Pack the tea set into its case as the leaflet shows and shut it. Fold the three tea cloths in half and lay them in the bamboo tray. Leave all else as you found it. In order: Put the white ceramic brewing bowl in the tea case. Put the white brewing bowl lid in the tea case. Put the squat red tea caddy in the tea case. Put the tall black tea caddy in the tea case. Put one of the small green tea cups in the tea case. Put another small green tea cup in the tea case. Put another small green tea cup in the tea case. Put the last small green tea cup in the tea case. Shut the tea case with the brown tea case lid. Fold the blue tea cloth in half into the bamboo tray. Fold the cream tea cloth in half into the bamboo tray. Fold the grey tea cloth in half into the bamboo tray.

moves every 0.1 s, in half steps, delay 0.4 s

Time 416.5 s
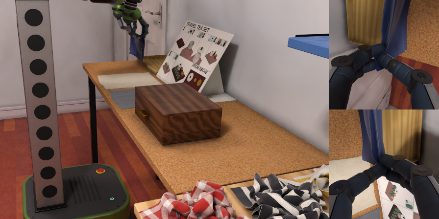C521 R473578703540589522584455530000t500495642i512502647m488509641e442520613 L457578745545589510417545467000t500498643i512492648m488484643e387522683

R538498495503500495500 L538498496503500495500
R548500495503502493500 L548498495503500493500
R556500494503502492500 L554498494503500492500
R558498494503500492500 L558498494503500492500
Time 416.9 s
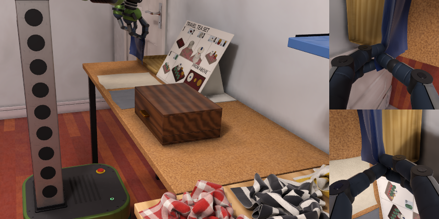C521 R473578703540589523584455530000t500495642i512502647m488509641e442520613 L457578745545589510417545467000t500498643i512492648m488484643e387522683

R556498494503500492500 L556498494503500492500
R552498494 L552498494
R544498494501500494500 L544498496501500494500
R536498495501500496500 L536496497501500494500
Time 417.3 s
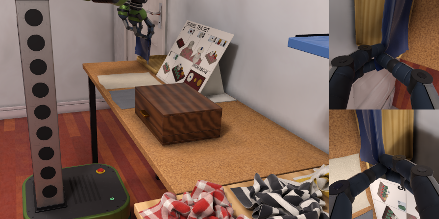C521 R482578703543587524582451529000t500495642i512502647m488509641e443520613 L466578745548587511419549468000t500498643i512492648m488484643e389523686

R521498495501500496500 L522498497
hold
hold
hold
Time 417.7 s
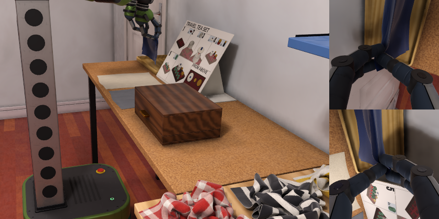C521 R489578702546585525581449529000t500495642i512502647m488509641e445520614 L473578745550586512420551468000t500498643i512492648m488484643e392523689

R500498498
hold
hold
hold
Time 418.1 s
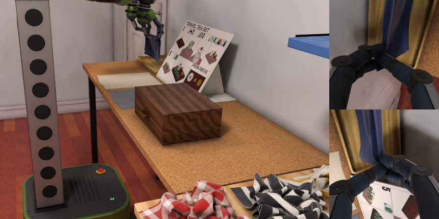C521 R492578702547585525580447528000t500495642i512502647m488509641e446520614 L476578745552585512421553468000t500498643i512492648m488484643e392523690

hold
R497506496e500506500 L498504498e500506500
R497520496e500520500 L498518498e500520500
R497536496e500536500 L498534498e500536500
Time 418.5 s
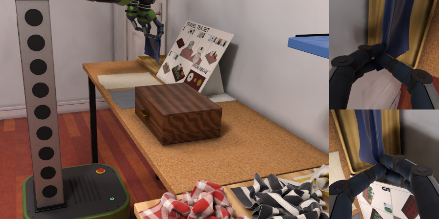C521 R492578702547585525580447528000t500495642i512502647m488509641e446520614 L476578745552585512421553469000t500498643i512492648m488484643e392523690

R500542498e500546500 L500542498e500546502
R500536498e500540500 L500536498e502542502
hold
hold
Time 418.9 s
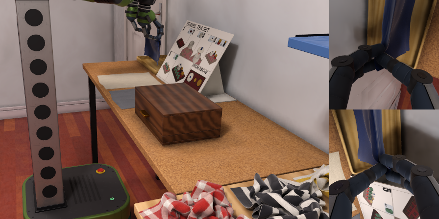C521 R492579702547585525580447528000t500495642i512502647m488509641e446521614 L476579745552584513421553469000t500498643i512492648m488484643e392524690

L498502498
hold
hold
hold
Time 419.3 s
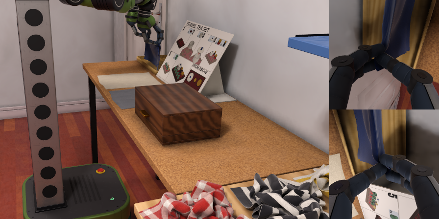C521 R492585702547585525580447528000t500495642i512502647m488509641e446527614 L476585745552585512421553468000t500498643i512492648m488484643e393530690

hold
hold
R504506499 L502506500
R506514501 L506512501
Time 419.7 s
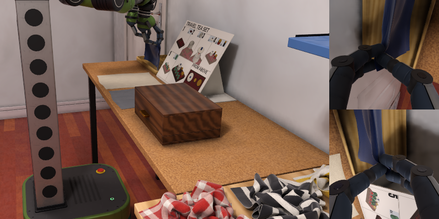C521 R492585702547584525580447528000t500495642i512502647m488509641e446527614 L476585745552585512421553469000t500498643i512492648m488484643e392531690

R510522501 L510520503
R510524501 L510524503
R510528501 L508528501
R508528501 L508528501
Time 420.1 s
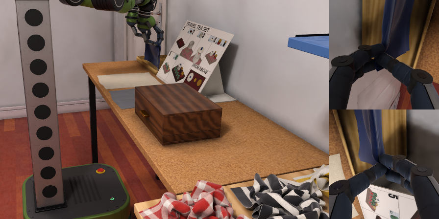C521 R492586702547585525580447528000t500495642i512502647m488509641e446527614 L476586745552585512421553469000t500498643i512492648m488484643e393531690

R508530501 L508528501
R510528501 L510526503
R515524504 L515524506
R519522505500500502500 L519522507500500502500
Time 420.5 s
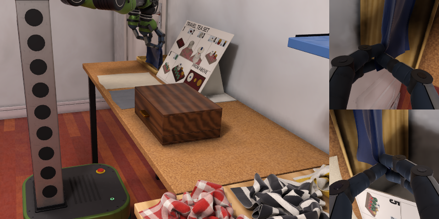C521 R494590703547585525580447528000t500495642i512502647m488509641e447527615 L478590745552585512421553468000t500498643i512492648m488484643e394531691

R521520507 L521520507
R521520505 L521520507
R521520505 L521520507
R521520505500500502500 L519520507500498502500
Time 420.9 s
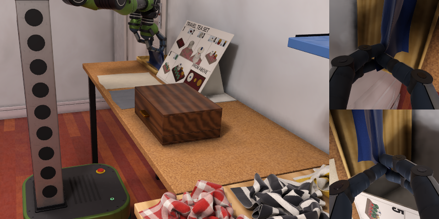C521 R496594704547585525580447528000t500495642i512502647m488509641e448526617 L480594746552585512421553469000t500498643i512492648m488484643e396531693

R521520505 L519520507
R521520505 L519522505498500502500
R521520505498500502500 L521522505
R519522505 L521520505
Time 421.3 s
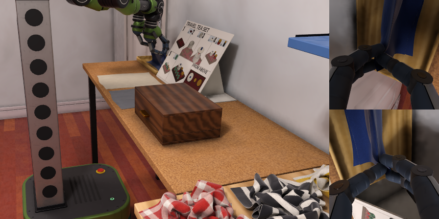C521 R500598705546585525580448528000t500495642i512502647m488509641e450525620 L484598748551585512421552469000t500498643i512492648m488484643e399531695

R521520505 L519520505
R521522505 L519520507500500502500
R521520505 L521520507
R519522505500500502500 L521520507
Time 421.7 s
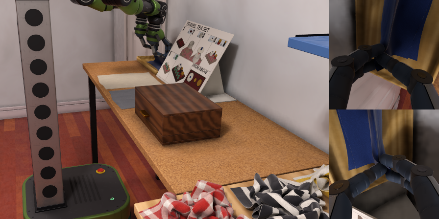C521 R503601706546586525581449528000t500495642i512502647m488509641e453523623 L487601749550586512420551468000t500498643i512492648m488484643e403531698

R519522505 L521520507
R521520505 L519522505498500502500
R521520505 L521520507
R521520505500500502500 L519520505
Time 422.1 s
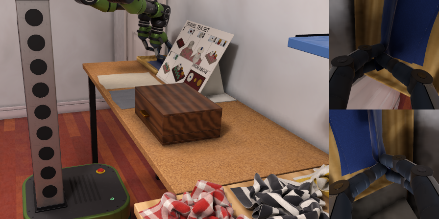C521 R506605708545586524581449529000t500495642i512502647m488509641e456521627 L491605750549586512420550468000t500498643i512492648m488484643e407530701

R521520505 L521520507
R521520505498500502500 L521520505500500502500
R519518505 L519518505
R517516504 L517516506
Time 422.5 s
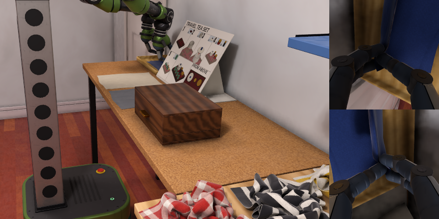C521 R510609709544586524582450529000t500495642i512502647m488509641e459518631 L494609751549587511419549468000t500498643i512492648m488484643e411529703

R512510500
hold
hold
L500498498
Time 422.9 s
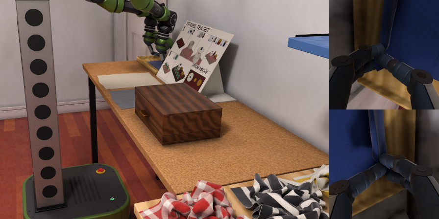C521 R513613711543587523582451529000t500495642i512502647m488509641e464513637 L497612753548587511419549468000t500498643i512492648m488484643e416528706

hold
hold
Rt500519489i500477487 Lt500478485i500526487
Rt500510494i500487492m500502501 Lt500489492i500518490m500503499
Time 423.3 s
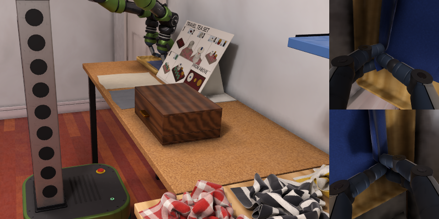C521 R515614711543587523582451529000t500495642i512502647m488509641e466511640 L498613753548587511419549468000t500498643i512492648m488484643e418527707

Rt500493501i500508498m500511504 Lt500511500i500498497m500495502
Rt500480503i500520500m500516505 Lt500524502i500484498m500490503
Rt500476504i500519500m500514504 Lt500525503i500481499m500490503
Ri500519501 Lt500523502i500483500
Rt500493501i500510500m500504501 Lt500511501i500492500
R498498498 Lt500504500i500498500
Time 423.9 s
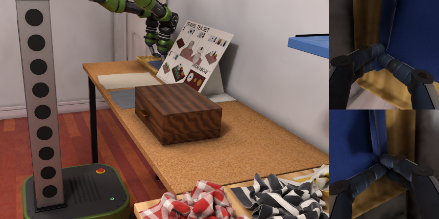C521 R515614711543587523582451529000t500495642i512503646m488510641e466510640 L499614753548587511419549468000t500499643i512492648m488484643e418527708

Ri500501500
R500498498 L502496498
R502496500 L504496499
R506494499502500498500 L506494499502500498500
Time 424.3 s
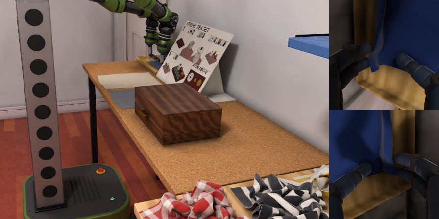C521 R515614711543587523582451529035t500473645i512525646m488525646e466510640 L499613753548587511419549468036t500527645i512474646m488474646e418527708

R506492501t500498501 L506494501
R508492501t500499501 L506492501
R506492501502500498500 L506492501
R506492499t500501500 L506492501500500498500
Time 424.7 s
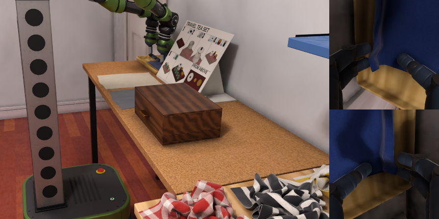C521 R515614711543587523582451529036t500474645i512526646m488526647e467510641 L499613753548587511419549468036t500527645i512474646m488474646e418527708

R506492499 L506492501
R506492499502500498500 L506492501502500498500
R506492501 L506492501502500498500
R506492501 L508494501
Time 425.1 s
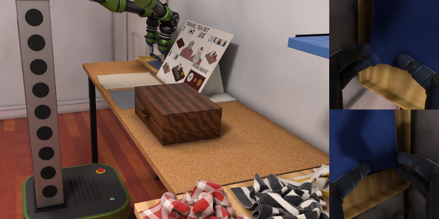C521 R516613711544587524582450529037t500472646i512526646m488526647e467510641 L500613754549587512419549468036t500527645i512474646m488474646e419527708

R506492501500500498500 L506494499502500498500
L504496499
L502496498
hold
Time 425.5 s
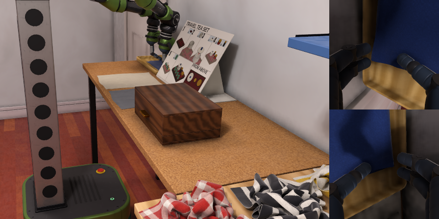C521 R517612712545586524581449529037t500473646i512526646m488526647e467510640 L501612754549586512420550468036t500527645i512474646m488474646e419527708

hold
hold
hold
hold
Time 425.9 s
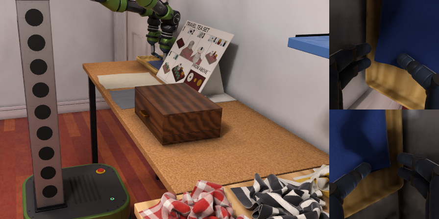C521 R518611712545586524581449529037t500473646i512526646m488526647e467510641 L502611755550586512420551468036t500527645i512474646m488474646e419527708

hold
R493486497t500492499i500508500m500509500 L493488497t500509500i500491500m500491500
R489474494t500489499i500511500m500511500 L489476494t500511500i500489500m500489500
R478462489t500491500 L478462491
R469454484 L470452486
R454448476 L455448480
R441446470500500502500 L443448472498500502500
R425450460 L428452462
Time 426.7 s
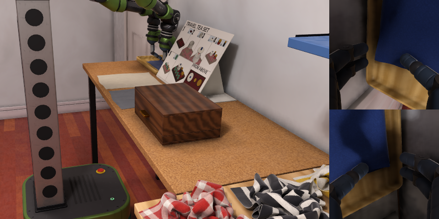C521 R518610712545586524581449529049t500466645i512532646m488532647e466511639 L502610754550586512420551468049t500534645i512468646m488468646e418527708

R414456454499500504500 L416456454499500504500
R409468443497500507500 L407466445499500506500
R408478435497500507500 L406478437497500507500
R412490424497500508500 L410488426497500508500
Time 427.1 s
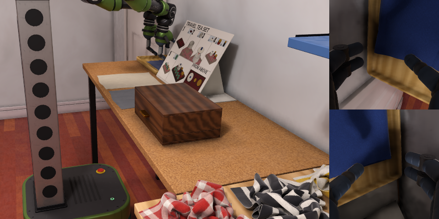C521 R512602710545586524581449529058t500462646i512537646m488536646e459519630 L496602752550586512420551468057t500538645i512463646m488463646e411529703

R419496415497500508500 L419496417497500508500
R426500408497498508500 L428498407497500508500
R433500401497500508500 L433500401497500508500
R440500396497500508500 L439500398495500509500
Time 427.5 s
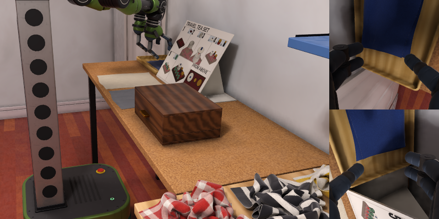C521 R498597702543587523583452529058t500462646i512537646m488536646e450526618 L482597744548587511419549468057t500538645i512463646m488463646e399531695

R444502393497500508500 L444502395495500509500
R448504392496500513500 L448504394494502513500
R452508392492500517500 L454508392494502517500
R458516393491498522500 L458516393493502521500
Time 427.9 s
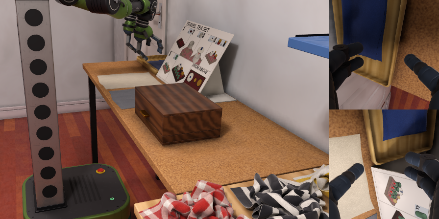C521 R486596688539590522585456530058t500462646i512537646m488536646e442530603 L470596730543590510417544467057t500538645i512463646m488463646e386530687

R462528394491498524500 L464528394491500524500
R467538400489498524500 L471538399490500526500
R472546405490500526500 L476546406488502526500
R478550418490500526500 L482550418488502526500
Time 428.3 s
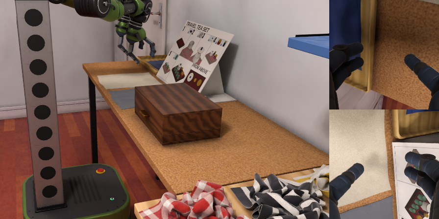C521 R478597673534592521587461531058t500462646i512537646m488536646e435531589 L463597715539592508414539466057t500538645i512463646m488463646e376528686

R484554430490500526500 L486554429488502526500
R490554445490500526500 L492554445490500526500
R496554458490498526500 L496552458490500526500
R498548474491498522500 L498548474491500522500
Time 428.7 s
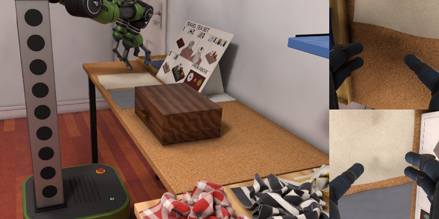C521 R472602654520597516591476534058t500462646i512537646m488536646e429530581 L457602697525597503410524465057t500538645i512463646m488463646e375528691

R500544486494500517500 L500544486492502517500
R499534494496500511500 L499534494
R498526498 L498526498497500507500
hold
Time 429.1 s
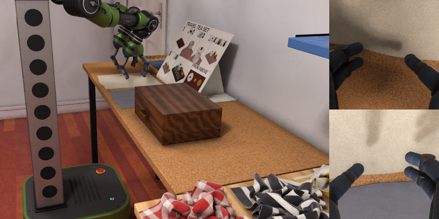C521 R470611644506599510593491535058t500462646i512537646m488536646e429530582 L455611687511599497407509464057t500538645i512463646m488463646e383530694

hold
R498502498
hold
hold
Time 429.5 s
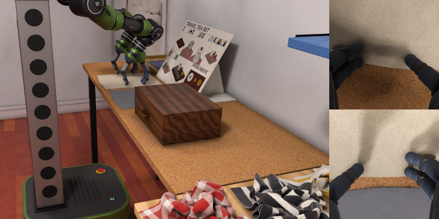C521 R470617642498600507594499535058t500462646i512537646m488536646e432531586 L455617685503600494406501465057t500538645i512463646m488463646e389530694

Rt500505500i500495501m500495501 Lt500495500i500505500m500505500
hold
Rt500505500i500495500m500495500
R496502499500500502500t500505500i500495500m500495500 Lt500495500i500505500m500505500
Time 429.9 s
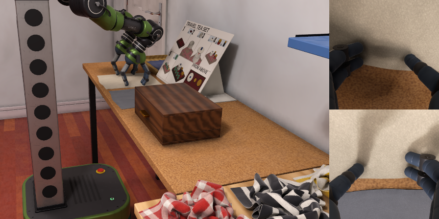C521 R470618642498600507594499535058t500462646i512537646m488537646e432531587 L455618685503600494407500464058t500538645i512463646m488463646e390530694

Rt500505500i500494500m500495500
Rt500506500 Lt500496500i500505500m500500501
Rt500506500i500495500m500499500 Lt500496500i500504500
Rt500506500i500494500 Lt500496500i500504500
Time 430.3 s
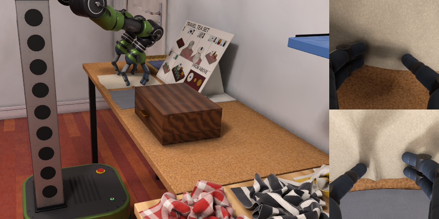C521 R470618643499600507594499535050t500467646i512532647m488535647e432531586 L455618685503600494407501464050t500533645i512467646m488464646e390530694

Rt500506500i500494500 Lt500496500i500504500
Rt500506500i500494500m500499500 Lt500496501i500504501
R498502498t500506500i500494500m500499500 Lt500496501i500504501
Rt500506500i500494500 Lt500495500i500505500m500501500
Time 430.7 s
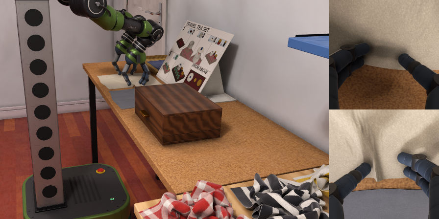C521 R470618643498600507594499535040t500474646i512526647m488535647e432531587 L455618685503600494407501464043t500528645i512473646m488464647e390530694

Rt500506500i500494500 Lt500494500i500506500
Rt500506500i500494500m500499500 L500502500t500494500i500506500m500501500
Rt500507500i500494500 Lt500494500i500506500
Rt500507499i500494500 Lt500494500i500506500
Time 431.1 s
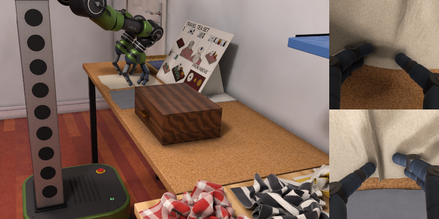C521 R470618642498600507594499535031t500480646i512519647m488536647e432531586 L455618685503600494407501464037t500524646i512477647m488463647e389530694

Rt500502499i500494500m500499500 Lt500498500i500506500m500501500
Ri500494500 Lt500499499i500506500
Ri500494499 Li500506500
Ri500494499 Li500506499
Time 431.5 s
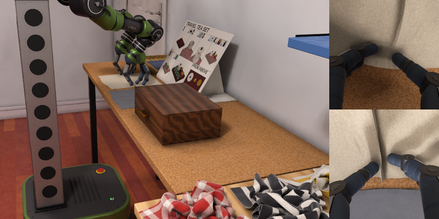C521 R469618642498600507593500536023t500485647i512512647m488537647e432531587 L454618685503600494407500464028t500519646i512484647m488463647e390530694

Ri500494500m500501500 Li500506500
Rt500510496i500493497m500492499 Li500506500m500499500
Rt500521490i500487492m500483497 Li500505500
Rt500527484i500482488m500476494 Lt500495499i500504498m500504500
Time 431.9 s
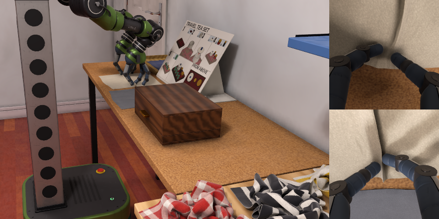C521 R470618642498600507593500535018t500486646i512506647m488536646e432531587 L455618685502600494407500464024t500518646i512490647m488463647e390531694

Rt500524486i500480489m500480495 Lt500484494i500511494m500513498
Rt500521488i500478489 Lt500475488i500517490m500522496
Lt500476486i500518489m500524494
Rt500520489i500476488m500497500 Lt500481489i500518490
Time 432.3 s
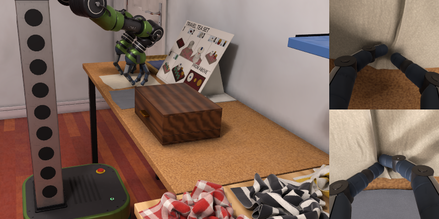C521 R470618642498600507593500535008t500491644i512502646m488530646e432531587 L455618685503600494407500464020t500518646i512497647m488464646e390531694

Li500519490m500509498
Rt500521488i500475487m500496499 Lt500484492
Rm500495498
Rt500521487 Lt500485492m500503499
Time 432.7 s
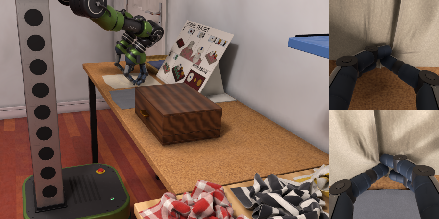C521 R470618642497600507593500535000t500497642i512503646m488513641e432531587 L455618685503600494407500464000t500503640i512501644m488482643e390531694

Rm500494498 Lt500485492
Rt500521487 Lt500485491i500519489m500504499
Lt500485491
Lt500485491
hold
Lt500484491
Lm500504498
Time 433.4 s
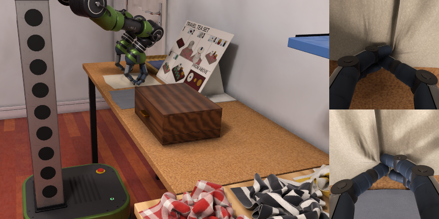C521 R469618642497600507593500535000t500498642i512504647m488513642e432531587 L455618685503600494407500464000t500499640i512501645m488490642e390531694

R500496498500500498500 L498496500502500498500t500484490m500505498
R500488498501500496500 L498488500501500496500
R498478498503500492500 L498478500503500492500
R498470500504500489500 L498470498504500489500
R498466500504500487500t500521487 L498466498504500487500t500484490
R498464498504500487500 L498464498504500487500
R498470498504500489500 L498470498503500490500
L498480500503500493500m500505498
